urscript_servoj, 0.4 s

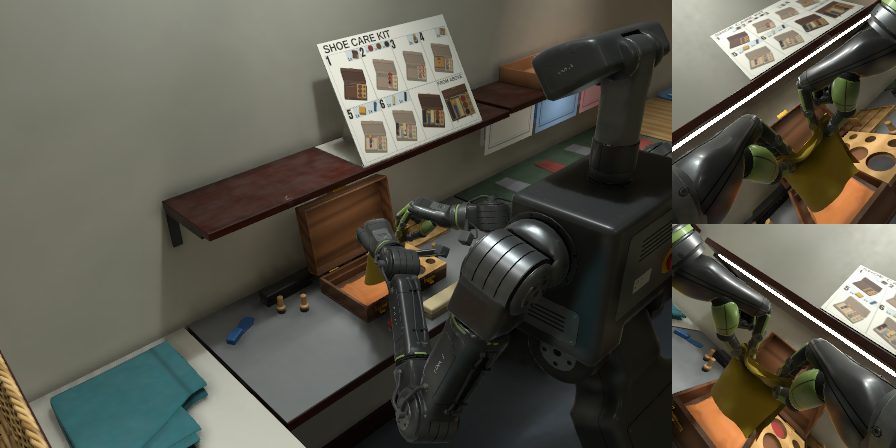R joints 38 41 -63 117 -14 -42 68, 526 -53 184, 61 29 -74, 67 32 67, 0, tips 15 34 125, 24 49 125, 6 50 125, -11 43 56, -22 42 51. L joints 13 13 -29 116 3 -43 16, 527 26 183, 60 -29 -75, -68 31 -66, 0, tips 15 -35 126, 25 -48 125, 5 -49 126, -10 -43 56, -22 -42 51. Torso joints 470. Base. Camera -375 834 913, 69 -54 -48, -64 -77 -6
servoj([0.6648, 0.7127, -1.0910, 2.0449, -0.2411, -0.7395, 1.1785]) # right
rq_move(254) # right
set_thumb([0.015, 0.034, 0.125]) # right
set_index([0.024, 0.049, 0.125]) # right
set_middle([0.006, 0.050, 0.125]) # right
set_ring([-0.011, 0.043, 0.056]) # right
set_little([-0.022, 0.042, 0.051]) # right
servoj([0.2342, 0.2254, -0.5039, 2.0214, 0.0540, -0.7488, 0.2792]) # left
rq_move(255) # left
set_thumb([0.015, -0.035, 0.126]) # left
set_index([0.025, -0.048, 0.125]) # left
set_middle([0.005, -0.049, 0.126]) # left
set_ring([-0.010, -0.043, 0.056]) # left
set_little([-0.022, -0.042, 0.051]) # left
set_torso([0.470])
set_base([0.000, 0.000, 0.0000])

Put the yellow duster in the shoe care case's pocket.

servoj([0.7875, 0.6286, -1.1143, 1.8368, -0.1644, -0.6448, 1.1604]) # right
rq_move(255) # right
set_thumb([0.017, 0.053, 0.118]) # right
set_index([0.021, 0.039, 0.121]) # right
set_middle([0.005, 0.041, 0.121]) # right
set_ring([-0.011, 0.044, 0.056]) # right
set_little([-0.022, 0.042, 0.052]) # right
servoj([0.3874, 0.2343, -0.5021, 1.8255, 0.1566, -0.6787, 0.2585]) # left
rq_move(253) # left
set_thumb([0.017, -0.061, 0.116]) # left
set_index([0.021, -0.038, 0.121]) # left
set_middle([0.005, -0.038, 0.120]) # left
set_ring([-0.010, -0.044, 0.056]) # left
set_base([0.000, 0.000, -0.0001])
